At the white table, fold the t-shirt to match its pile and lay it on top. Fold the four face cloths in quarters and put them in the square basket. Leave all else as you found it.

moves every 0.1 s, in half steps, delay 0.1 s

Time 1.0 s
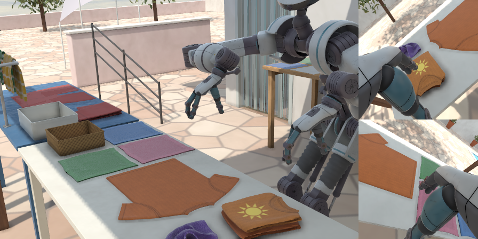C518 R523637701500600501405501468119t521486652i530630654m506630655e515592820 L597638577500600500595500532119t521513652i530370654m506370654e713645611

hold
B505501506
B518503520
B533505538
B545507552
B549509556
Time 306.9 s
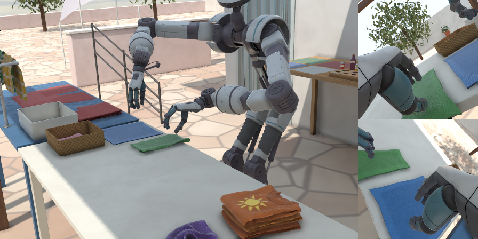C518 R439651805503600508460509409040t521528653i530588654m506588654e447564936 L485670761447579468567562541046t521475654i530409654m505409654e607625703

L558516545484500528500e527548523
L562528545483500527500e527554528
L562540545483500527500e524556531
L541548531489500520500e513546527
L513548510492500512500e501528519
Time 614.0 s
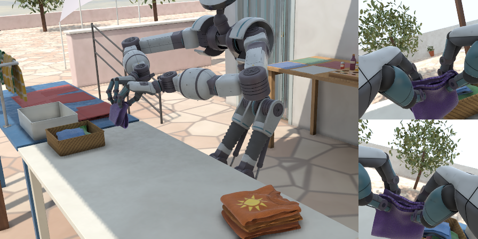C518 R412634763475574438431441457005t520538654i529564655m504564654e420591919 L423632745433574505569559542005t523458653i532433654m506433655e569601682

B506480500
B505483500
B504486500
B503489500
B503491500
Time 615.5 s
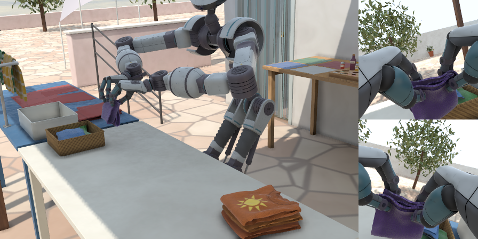C518 R404634770475575438431441457005t520538654i529564655m504564654e412591926 L415632752433574505569559542005t523458653i532433654m506433655e560602690

R471496503 L471496503
R461496505 L463496505
R453496507 L455496506
R447494507500502500500e502486510 L446496505e453496511
R440494506e501484508 L439496504e447494513
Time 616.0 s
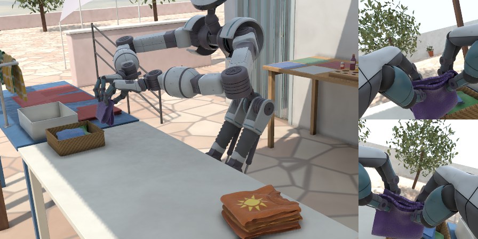C518 R393632771474575439431441458005t520538654i529564655m504564654e413589929 L404631753433575505569559542005t523458653i532433654m506433655e551602692

R434496504e500488506 L434496504500502500500e446498516
R432500503e500492504 L432500503e445500519
R429496501e498492501 L429498501e443498519
R428498500e498492496 L430498499e444498521
R430502499e497494493 L430502499e446500522
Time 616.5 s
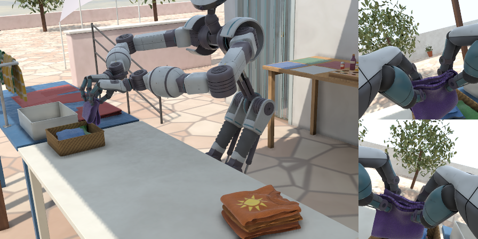C518 R376632771474575439431441458005t520539654i529564655m504564654e412586929 L387630754434575506570558542005t523458653i532433654m506433655e535601697

R429500497e497494488 L431500496500500500500e447498524
R434504497501500497500 L433506495501500497500e450498525
R438504496 L439504493e454498524
R444506495501500497500 L445506493502498499500e459496521
R452508494 L452506494e465498521
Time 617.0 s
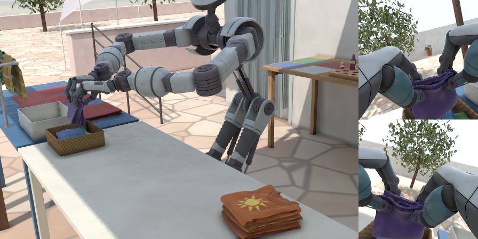C518 R357633770476576439430443457005t520538654i529564655m504564654e411585925 L367632753435576506570557543005t523458653i532433654m506433655e522600703

R459502495502502499500 L458502494499500498500e471498519
R471504497 L472506494e479500513
R480502498502500499500 L481504497502500499500
R490500498 L490500498
hold
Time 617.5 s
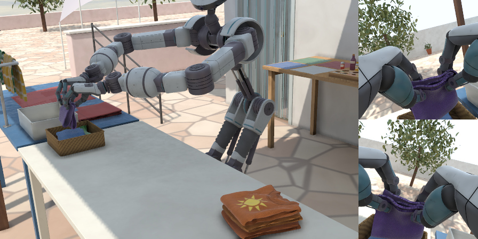C518 R349634769477576440429444457005t520538654i529564655m504564654e410584922 L360633752436576507571556543005t523458653i532433654m506433655e517600707

hold
hold
hold
hold
hold
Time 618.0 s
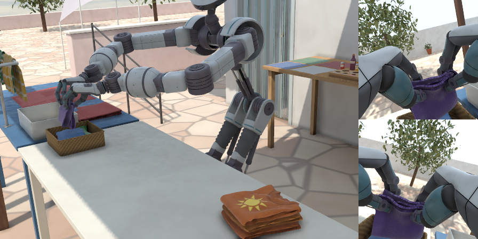C518 R349634769476576440429444457005t520538654i529564655m504564654e410584922 L360633752436576507571556543005t523458653i532433654m506433655e517600707

hold
hold
R494502496 L494502496498500501500
R488506492499500503500 L487506490
R484510487497500503500 L484512487497500503500
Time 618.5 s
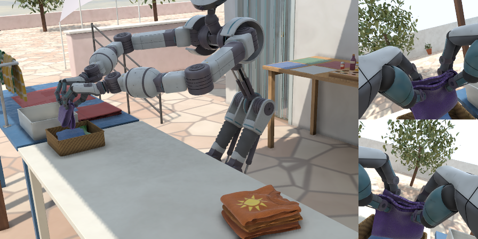C518 R348634768476576440430443457005t520539654i529564655m504564654e410585921 L359633751435576507571556543005t523458653i532433654m506433655e516601707

R482514488 L483514485
R487518490499500503500 L487518490499500503500
R493522494 L492522492499500503500e498514505
R497530497 L499530498e500516504
R500530500 L503530501e502518506
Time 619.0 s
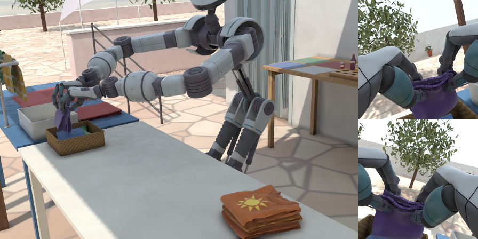C518 R345640766475575439431442457005t520539654i529564655m504564654e410591918 L356639748434575506569559542005t523458653i532433654m506433655e515605709

R512530508 L512528508e507518501
R524524516499500498500 L523524514501500497500
R530522520501500497500 L532524519
R532518519503500497500e504498520 L532518519501500497500
R532524519503500497500e504498520 L531522517503500497500
